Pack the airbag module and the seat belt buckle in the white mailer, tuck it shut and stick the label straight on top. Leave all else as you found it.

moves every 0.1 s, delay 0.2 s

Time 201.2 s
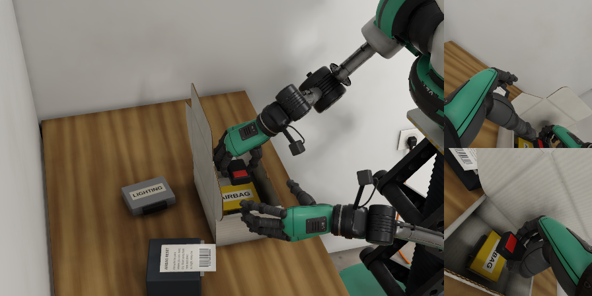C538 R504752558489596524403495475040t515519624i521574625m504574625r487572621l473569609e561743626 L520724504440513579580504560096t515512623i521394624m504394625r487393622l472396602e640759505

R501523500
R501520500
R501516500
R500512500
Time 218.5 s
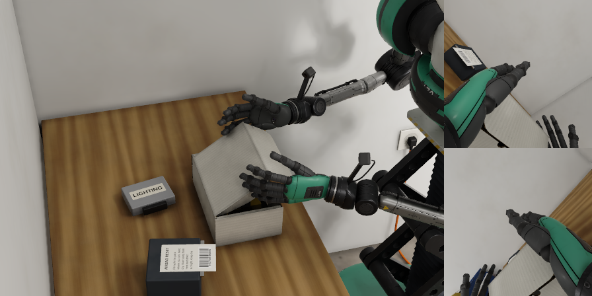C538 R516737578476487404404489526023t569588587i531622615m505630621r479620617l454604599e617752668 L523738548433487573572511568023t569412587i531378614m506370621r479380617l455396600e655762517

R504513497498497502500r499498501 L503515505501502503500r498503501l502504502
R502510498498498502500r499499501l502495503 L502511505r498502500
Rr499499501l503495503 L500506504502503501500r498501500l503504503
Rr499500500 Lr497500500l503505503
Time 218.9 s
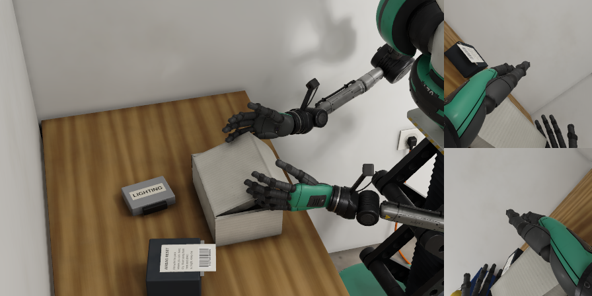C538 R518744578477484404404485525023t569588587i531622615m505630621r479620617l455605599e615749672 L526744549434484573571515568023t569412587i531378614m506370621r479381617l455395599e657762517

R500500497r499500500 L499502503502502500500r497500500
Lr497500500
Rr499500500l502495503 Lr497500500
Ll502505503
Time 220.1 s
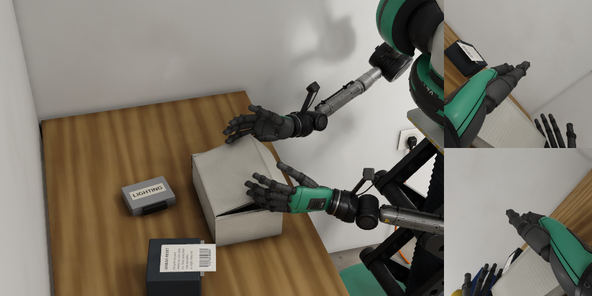C538 R518745578477483404404485525023t569588587i531622615m505630621r480622616l456603600e614749673 L526745549435483574572516567023t569412587i531378614m506370621r480378616l456397600e657761516

Rr499500500l502496502
R498500502 L500501499l501504502
R496499509 L502500493
R494496518r499500501 L504497483r497502500
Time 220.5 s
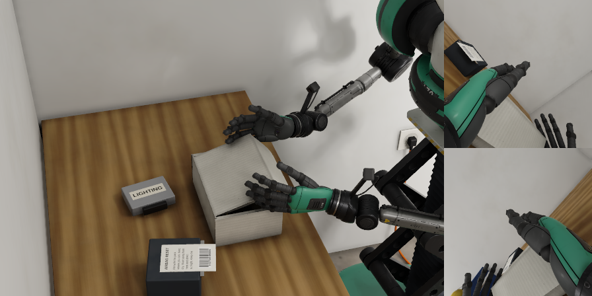C538 R518745578478483404404485525023t569588587i531622615m505630621r480622615l456603600e614749673 L526745549435483574572516567023t569412587i531378614m506370621r480376616l457397600e657761516

R492491526500499500500l502499501 L507492474
R489485530503500500500r501500500l500502500 L506489471497499500500r499502500l499500500
R487480530508501500500r501500500l498504498 L504488472491497502500r502500500l499497499
R486482522513501499500 L500492477487496503500l499496498
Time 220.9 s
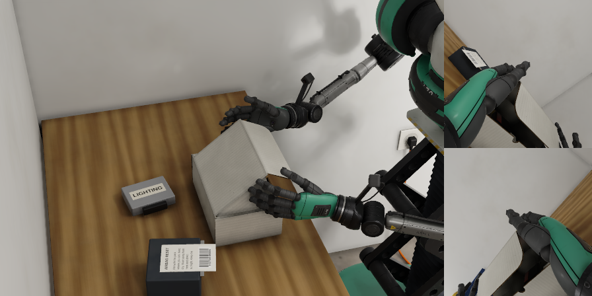C538 R515742587478483404404485524023t569588587i531622615m505630621r479622616l458599602e612744679 L528743541435483574573516567023t569412587i531378614m506370621r477378616l457401602e659760509

R485487510516502498500 L497497483484495504500
R485491500518502499500 L494502486483494504500
R485492495519502499500 L493504487483494504500
R486491492519501499500 L493504488483495504500
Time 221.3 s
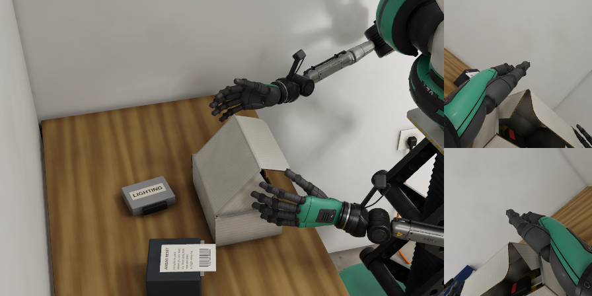C538 R509736594476504403404482523023t569588587i531622615m505630621r480623616l456603600e612737686 L528740532431495572567533566023t569412587i531378614m506370621r479378616l456397600e660758502

R488490489519500498500 L493505488482495503500r501500500
R489489485519499498500e474508488 L492505488482495503500
R490488482518499498500e466502491 L491505487483495504500
R492488479518498498500 L490506487483495504500
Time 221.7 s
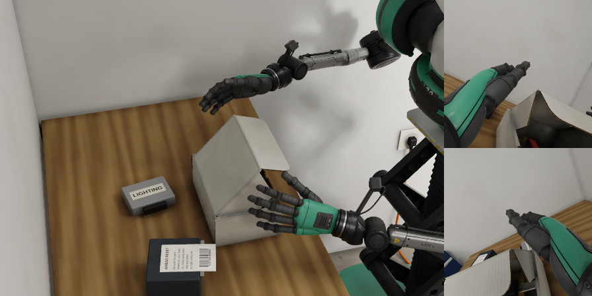C538 R503733591476531408404479518023t569588587i531622615m505630621r480622616l456603600e607744680 L524743526425510565559554560023t569412587i531378614m506370621r480378616l456397600e658758501

R493487478519497498500 L489506486482496503500
R495488478519497498500 L488506485482497503500
R497490480518497498500 L488507484482497503500
R500492481518496497500 L487507483482497502500
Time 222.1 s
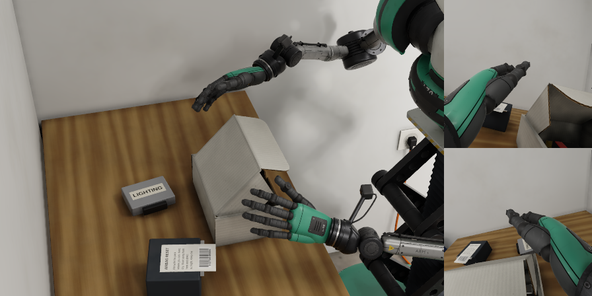C538 R500729582480556420403478509023t569588587i531622615m505630621r480622616l456603600e590743676 L519746520420522556552571547023t569412587i531378614m506370621r480378616l456397600e654757499

R502494483518495497500 L486506481481498502500
R504496485518495497500 L485507479481499502500
R506497485518494497500 L484507477482499501500
R507499485518494497500 L484507478483499501500
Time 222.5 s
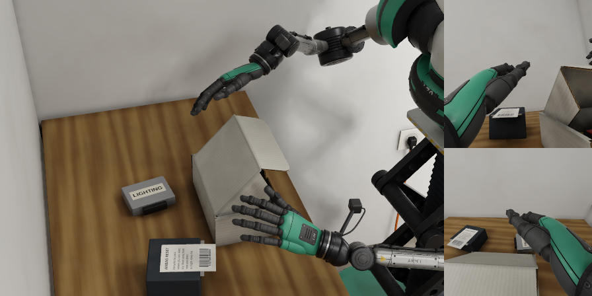C538 R500726575488577437402482497023t569588587i531622615m505630621r480622616l456603600e572737671 L513749511417533546548584527023t569412587i531378614m506370621r480378616l456397600e648755493

R507499485518494497500 L485506479484499501500
R507500486517495497500 L489504484487499501500
R508500486517495497500 L493503490492500501500e492497497
R508500486517495497500 L497501495496500500500e496499500
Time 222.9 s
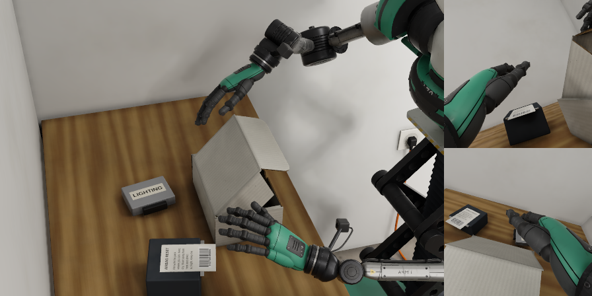C538 R503727569496591459402489485023t569588587i531622615m505630621r480622616l456603600e560731662 L506753502416541535546589506023t569412587i531378614m506370621r480378616l456397600e641751486

R507500487515495497500 L499500498
R505500491512496498500
R504500494508498499500
R502500497504499499500
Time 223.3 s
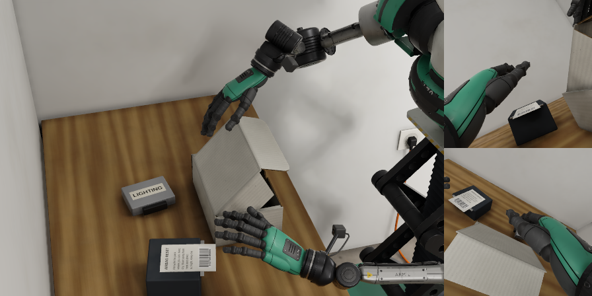C538 R507727564503598482403499477023t569588587i531622615m505630621r480622616l456603600e551726650 L505753500416543533546589501023t569412587i531378614m506370621r480378616l456397600e639750485

hold
hold
hold
Lt503505503i499501501
Lt506525515i496505504m500505502r501501500
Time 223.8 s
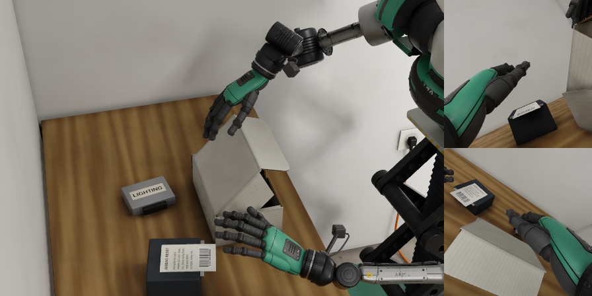C538 R507727563505599487403501476023t569588587i531622615m505630621r480622616l456603600e549724646 L505753500416543533546589501023t569412587i531378614m506370621r480378616l456397600e639750486

Lt493557533i493511508m499511504r503505502l504499501
Lt460583535i492514509m499520504r505511504l509500502
Lt448575523i494511506m499515503r506513505l513499502
Lt456545508i496507503m499510501l511500502
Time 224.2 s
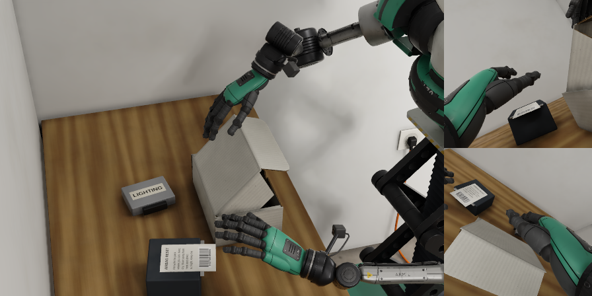C538 R507727563504599487403501476023t569588587i531622615m505630621r480622616l456603600e549724646 L505753500416543533546589501051t571447610i526384620m505378624r482381617l458396600e639750486

Lt479524497m499505500l507500501
Lt488510497
Lr500501500l502500500
Rt503495503i499499501m500499500
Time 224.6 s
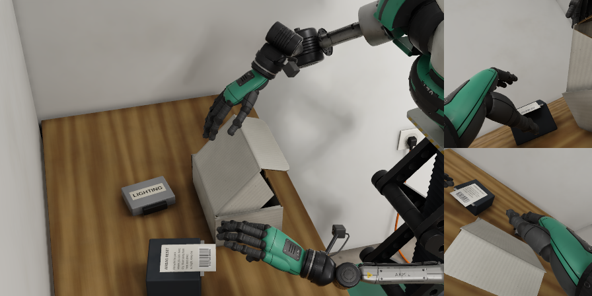C538 R507727563504599487403501476023t569588587i531622615m505630621r480622616l456603600e549724646 L505753500416543533546589501096t521509624i521394624m504392626r487392622l470396602e639750486

Rt504473518i496495504m500495502r501498501l501500500
Rt490439535i493491507m499487504r503494503l504501501
Rt455414534i492487508m499484504r506489505l509500502
Rt449427521i494489506m499483503r506488505l512501502
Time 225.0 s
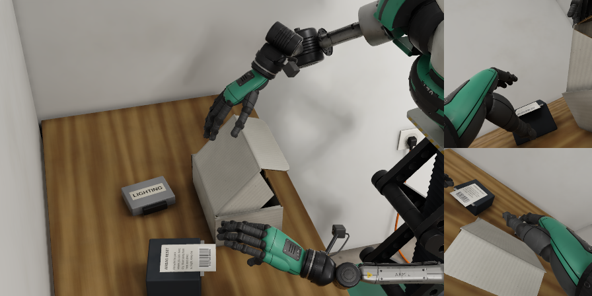C538 R507727563504599487403501476034t572574597i528619617m505627622r481622616l456603600e549724646 L505753500416543533546589501096t515512623i521394624m504393625r487393622l472396602e639750486

Rt456454504i497492503m499488500r504490503l511500501
Rt480480497m500493500l508500500
Rt490492498
Rt495502500i499500500m500499500r501498500l502500501 Lt500496501i500501500m500502500r500501500
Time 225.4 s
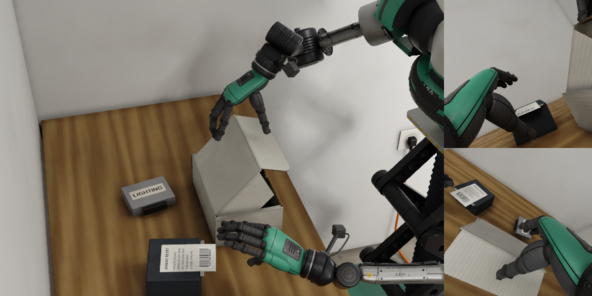C538 R507727563504599487403501476096t522493625i521605625m504607625r487608621l469605602e549724646 L505753500416543533546589501096t515512623i521394624m504393625r487393621l472396602e639750486

R501501500t497510501i500496500m500493500r500493500l501496503 Lt500488502i500506502m500507500r500507500l500504503
R503504501t499508501i500491500m500488500r500488500l501491505 Lt500483501i500511501m500512500r500512500l500509505
R504506501t500506500m500488500r500489500 L499501500i500514501m500512500r500512500l500508504
R504506501t500504500m500495500r500495500l500496502 L497502500t500489500m500512500r500512500l500508504
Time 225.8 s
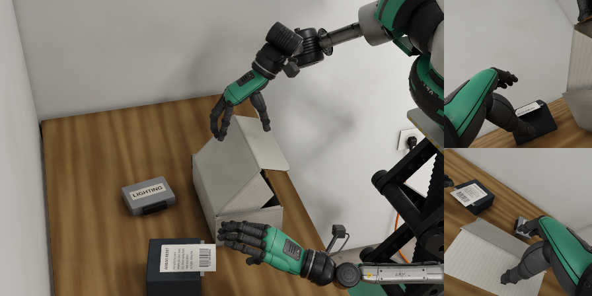C538 R507728563504599487403501476090t515495624i521598626m504602625r487602622l472602604e549724647 L505753500416543533546589501093t515505624i521397625m504398625r487397622l472397603e639750486

R504505501i500501499m500497500r500497500l500498501 L495504500t500489500i500509499m500512500r500512500l500509503
R504505502t500505501i500501500m500498500r500499500 L493505500t500486500i500510500m500512500r500512500l500512502
R504506502t500501500i500501500m500499500 L492506500t500486500i500511500m500512500r500512500l500511501
R504506501500499500500 L491506500i500512500m500512500r500512500l500511500
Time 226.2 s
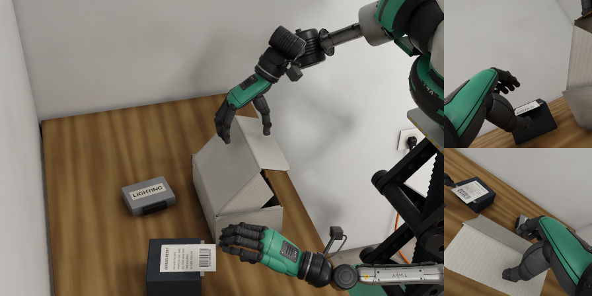C538 R509730564504599487403501476078t515500625i521593626m504594625r487594622l472595607e550726648 L503755500416543533545589501061t515489625i521412625m504413625r487413622l472410609e637750486

R504505501 L490505499t500498500i500511500m500511500r500507500l500509500
R504505501i500499500 L490505499t500499500i500505500m500505500r500505500l500504500
R503506501 L489505500t500501500i500501500m500501500r500503500l500504500
R503507501 L489504500t501490498i500504499m500502499
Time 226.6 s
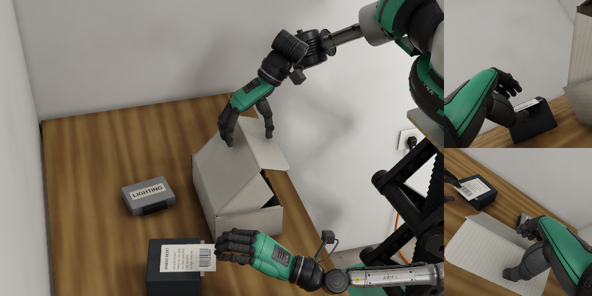C538 R511733565504599487403501475077t515501625i521593626m504593625r487594622l472595607e551727650 L499757499416543533545589501037t515479625i521427626m504427626r487426622l472424610e633750488

R502508501 L488504499t500498500i500502500m500501500
R502509501 L488503500t500493498i500505499m500503499
R503509501 L489502500t499503500i501500500m500500501
R502508500 L491502500t500503500
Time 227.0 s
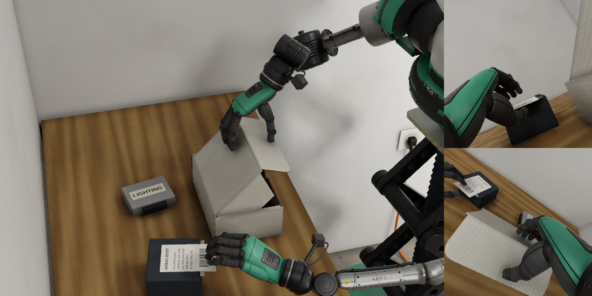C538 R512736565504599487403501475077t515501624i521593626m504593625r487594622l472595607e553728651 L494760499416543533545589501030t515474624i521429625m504429625r488428622l472427609e627750490

R501505500 L495501500t500504501m500499500
Rt499500500
L500500500
hold
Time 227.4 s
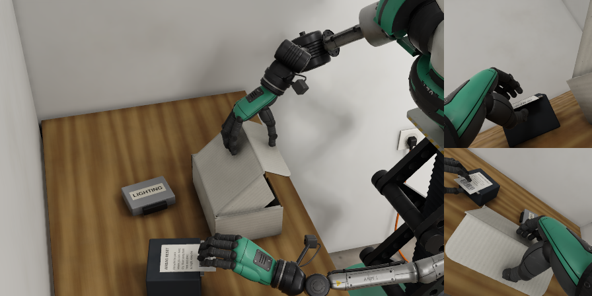C538 R512739565505599487403501475077t515501624i521593626m504593625r487594622l472595607e554730652 L491760499416543533545589501033t515477624i521430625m504429625r488428622l472427609e623749491

Rt500501500m500499500r500499500l500499500 Lm500501500r500501500l500501500
R501502500498500505500t500507500i500495500m500493500r500493500l500494502 Lt500496500i499504500m500504500r500505500l500505500
R502505501496500512500t500512500i500489500m500488500r500488500l500490502
R502506501496500515500t500512500m499500500r500488500l500487501 Lt500496500m500505500r500505500l501505500
R501506500496500514500t500497500i500490500m500503500r500489500l500494500 Lt500496500i500504500m500505500r500505500l501506500
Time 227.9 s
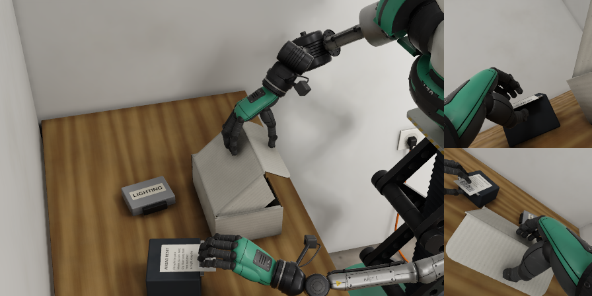C538 R512740565499599485403495475072t515503624i521590626m504590625r487590622l472591608e555730653 L491760499416543533545589501029t515476624i521431625m504431625r488431622l472430610e623749491

R500506500496500513500t500506500i500499500m500498500r500499500 Lr500505500l500506500
R499506500497500512500r500499500 Lt500497500i500504500m500505500r500505500l500506500
R498506499497500510500 Lt500496500i500504500m500505500r500505500l500506500
R496505499497500508500t500508500i500499500m500496500r500499500l500498500 L500499500i500504500r500505500l500506500
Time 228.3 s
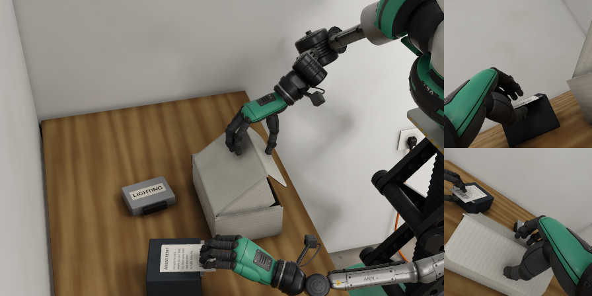C538 R512742565479596480407474476063t515506625i521581626m504588625r487580622l472583609e560732660 L491760499416543533545589501020t515471624i521436625m504436625r488437622l472437610e623749491

R497504499498500506500t500507500i500497500m500496500l500497500 Lt500496500i500504500m500505500r500505500l500506500
Rt500507500l500496500 L500499499t500496500i500504500m500505500r500505500l500506500
Rt501507499i500496499m500496499r500499500l500496500 Lt500496500i500504500m500505500r500505500
R499500500500500501500t501507499i500496499m500496499l500496500 Lt500496500i500504500m500505500r500505500
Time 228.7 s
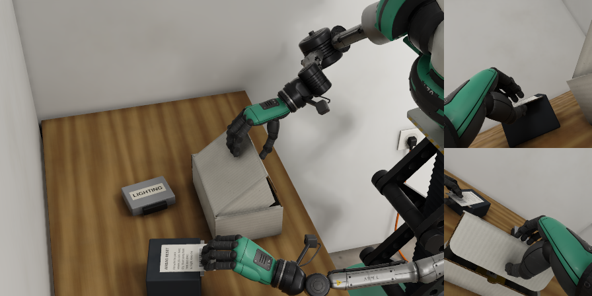C538 R511744565468592477410463476053t515513625i521580626m504582625r487580622l472581609e563734663 L491760499416543533545589501011t515467624i521440625m504442625r488443622l472444610e623749491

Lt500496500i500504500m500505500r500504500
Rt500507500i500497500m500497500r500499500l500498500 Lt499496500i500504500
R500500500i500497500m500497500 Lt499495500i500505500m500501500r500500499
R501503501499500505500l500499500 Lt500495499i500502500m500502499r500502499l500502500
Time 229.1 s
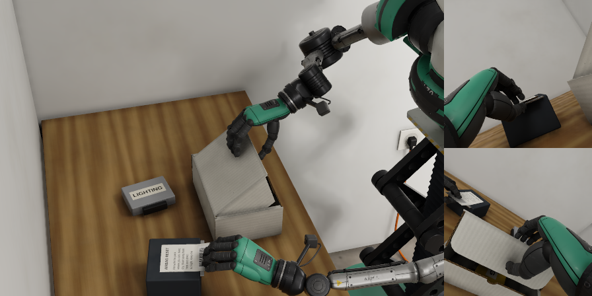C538 R511744565468592477410463476049t515515624i521578625m504580625r487580622l472577609e563734663 L491760499416543533545589501002t516464625i521445625m504448626r487447622l472447610e623749491

R503507502497500510500t500507499i500496500m500496500l500498500 Lt501484494i500506497m501505497r501504498l500503500
R504509502496500512500i500496500m500496500r500499500 Lt503475488i499511494m501509495
R504509502496500513500 Lt503471485i499513493m501511494r501506498
R505512502496500512500t500506499i500495499m500496499r500499500l501499500 Lt503472486l501501500
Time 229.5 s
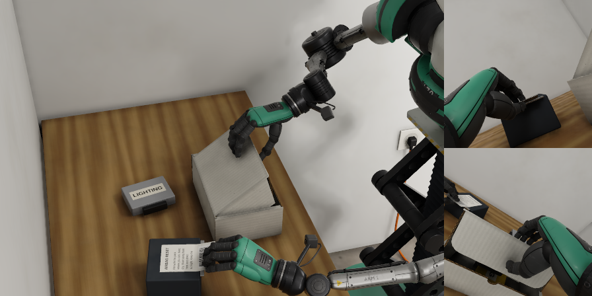C538 R511746565459588475414454477046t515517624i521577625m504579625r487579622l472575609e565735665 L491760499416542533545589501000t515461624i521449625m504447626r487447622l472449610e623749491

R505515502497500509500m500496499r500499500l501499500 Li499513494m500512495r501506497
R504511501499500505500m500495499 Lr501506497
Rt499506500m500496500r500499500l500499500
Lm503511494r501505498
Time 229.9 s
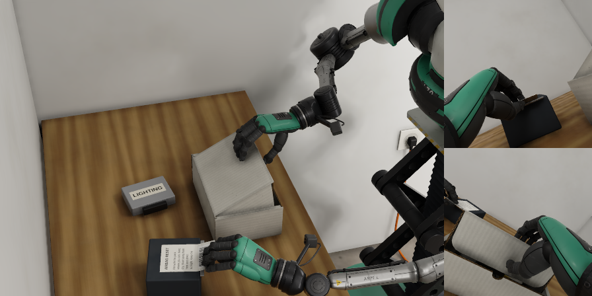C538 R513750565446579471423440479044t515518624i521576625m504577625r488578622l473574609e572738669 L491759499415542533545589501000t515459623i519449624m502448626r487448622l473450610e623749491

Rr500499500
R500501500t500505499i500498500m500498499
R507504502501501496500t500502500i500499500m500499500 L501499499
R516506504502501491500t500499500i500501500m500501500r500501500l500501500 L501496499
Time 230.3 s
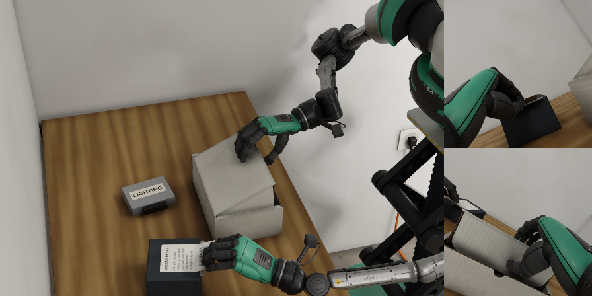C538 R513751565446579471423439479043t515518625i521575625m504577626r488577622l473573609e572738669 L491759499415542533545589501000t514459623i518449624m502448626r487448622l473450610e623749491

R516504503503501489500t500498500i500501500m500501500r500502500l500502500 L502492499
R511503502503500490500t500497500i500502500m500501500r500503500l500503500e495497499 L503488499
R508504501502500492500t500496500i500503500m500501500r500503500l500503500e496497500 L504485499
R508506502501500494500t500494500i500505500m500503500r500505500l500506500 L503484500t504476488i502516492
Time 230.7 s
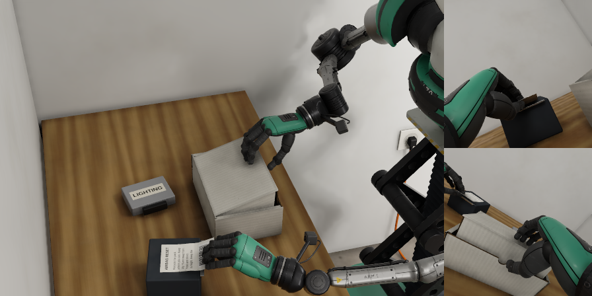C538 R518753567455586474416450479046t515517624i521577625m504580626r487579622l472574609e573738669 L491757499416543533545589501000t515458623i518448624m503449625r488451621l473450610e623748490

R508508502501500496500t500489500i500510500m500508499r500510500l500515500 L503483500
R507510502501500497500t500485500i500515500m500514498r500514500l500518498 L503482501
R506512502m500513498 L504482500
R506514502m499510499l500506498 L505481500
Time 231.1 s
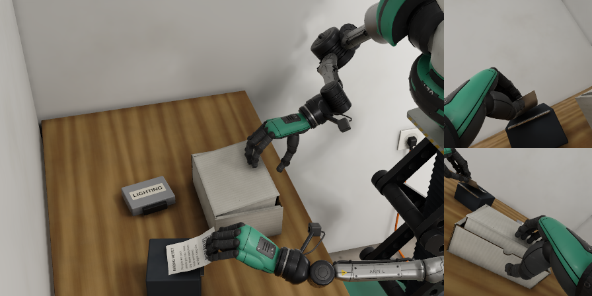C538 R522756567462589476413457478063t515509625i521585625m504588626r487587622l472586610e572738669 L492750499416543533546589501000t515458623i517447624m503450625r488453620l473451610e626747487

R504515501m499504500 L505481500
R501514500m500497501 L504481500t502476489i503517492
R500511500m500495501r500499500 L503485500
R500508500m500495501 L502490500
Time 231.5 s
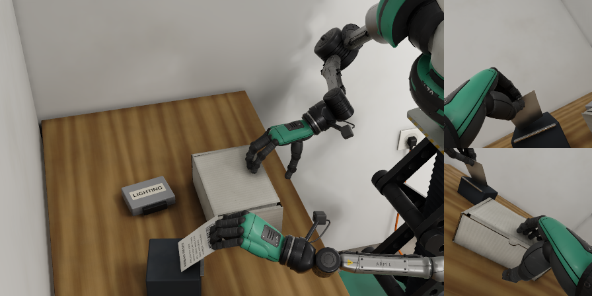C538 R524762568463590476412457478083t515499624i521595625m504600624r488596622l472595607e575739670 L494742499416543533546589501000t515458623i517447624m503450625r488453620l473451610e628744482

Rm500494501r500499500 L501495500
Rm500493501
Rm500492501
Rm500491501r500498500
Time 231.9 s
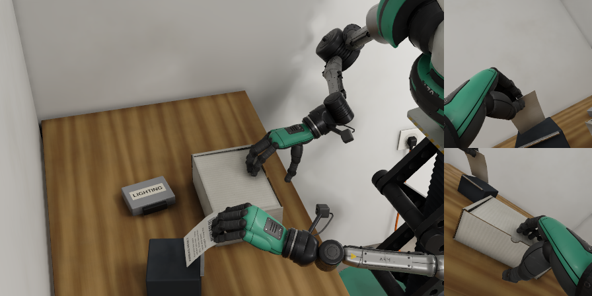C538 R524764568462589476413456478083t515499624i521595625m504600625r488596622l472596607e576739670 L495738499416543533546589501000t515458623i519447625m503450625r488453620l473451610e629743479

Rm500490501
R501499500m500489501
R500493501501499498500
R497485501503496497500m500489500
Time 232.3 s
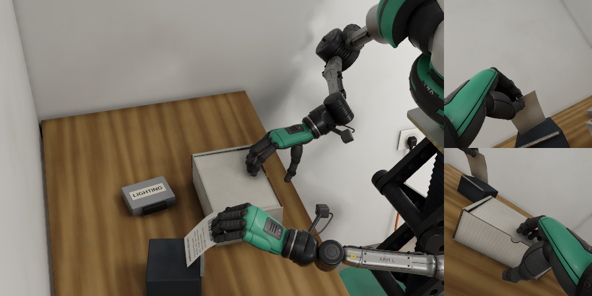C538 R524764568461589476413456478083t515499624i521595625m504599625r488595621l472596607e576739670 L495738499416543533546589501000t515458623i519447625m503450625r488453620l473451610e629743479

R493478500505492496500m500495500r500501500e483484503 Lt501477489
R487478499507489495500m500504500e479479503
R483481498508486494500m500506500 L500499501
R480483498509485494500m500506500 L501497506500499499500
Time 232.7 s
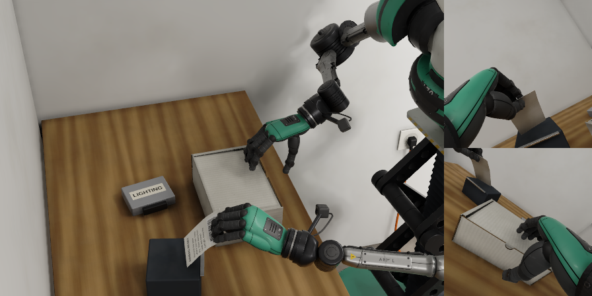C538 R522757568468592478413462468077t515499624i521595625m504587625r488594622l472596607e572736671 L495738499416543533546589501000t515458623i519447625m503450625r488453620l473451610e629743479

R480486499509485494500 L501493512499499498500
R481487501508485494500 L501486524497498495500
R481489503508485494500 L501479536496498493500
R482491507507485495500 L502476544496497493500t500477489i501517492
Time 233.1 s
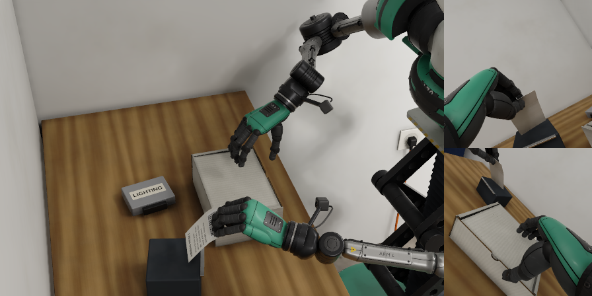C538 R514750568480597485420476446080t515499624i521595625m504594626r488595622l472596607e563727671 L495736503416545531548588501000t515458623i519447625m503450625r488453620l473451610e630742479

R483493510507484496500 L502476548496497493500
R484495514507484496500 L504480551495496495500
R485497516506484496500 L507486553494496499500e480502510
R486500518505483497500 L510493554495497504500e485517523
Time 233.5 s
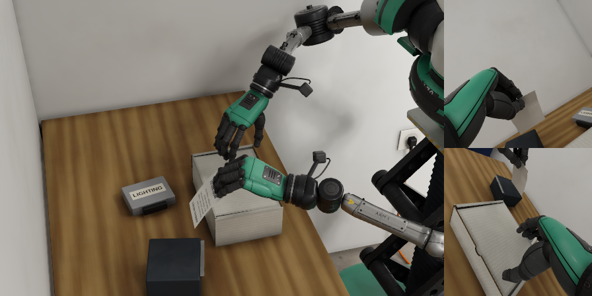C538 R507747572490599493433489426080t515499624i521595625m504594626r488595622l472596607e558720671 L496727523420555525557582498000t515458623i518447625m503450625r488453620l473451610e625734473

R487501520504483497500 L512498553495497508500e492529534
R488501521504483497500 L515503549496497513500e505538543
R489504521503482498500 L517510543497499516500e519543551
R491503519502484499500 L516516531498500515500e529542555
